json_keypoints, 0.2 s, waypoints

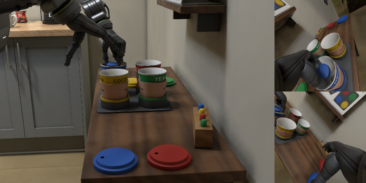R 429 -300 202, 0 0 -100, 97 26 0, 81, tips 13 -21 98, 18 99 98, 3 99 100, -10 99 97, -24 97 79. L 478 60 116, 0 0 -100, -70 71 -1, 30, tips 13 -8 104, 13 -65 105, 5 -37 60, -8 -34 53, -18 -33 49. Base. Camera 472 -1075 370, 7 95 -30, 100 -8 -1
{"right": {"points": [429.0, -300.4, 321.6, 380.5, -313.0, 201.5, 477.7, -287.0, 201.7], "thumb": [12.9, -20.5, 98.1], "index": [17.8, 99.1, 98.4], "middle": [2.9, 98.9, 99.8], "ring": [-10.4, 99.4, 96.5], "little": [-23.7, 96.8, 79.0]}, "left": {"points": [477.4, 60.1, 235.9, 460.5, 77.5, 115.8, 495.4, 41.9, 116.1], "thumb": [12.6, -8.3, 104.3], "index": [12.5, -64.8, 105.2], "middle": [5.3, -36.5, 60.4], "ring": [-8.1, -33.6, 53.5], "little": [-18.2, -33.2, 48.8]}, "base": [0.0, 0.0, 0.000]}

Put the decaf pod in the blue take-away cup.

{"right": {"points": [429.1, -300.5, 321.5, 380.7, -313.2, 201.4, 477.9, -287.1, 201.6], "thumb": [12.9, -20.7, 98.0], "index": [17.9, 99.4, 98.0], "middle": [3.0, 98.7, 100.3], "ring": [-10.8, 98.5, 97.2], "little": [-23.7, 97.1, 79.1]}, "left": {"points": [477.5, 60.1, 236.0, 459.7, 78.4, 115.8, 496.4, 41.0, 116.1], "thumb": [12.7, -6.6, 104.3], "index": [12.5, -66.8, 105.1], "middle": [5.3, -36.5, 60.3], "ring": [-8.1, -33.6, 53.3], "little": [-17.9, -33.1, 49.4]}, "base": [0.0, 0.1, 0.000]}
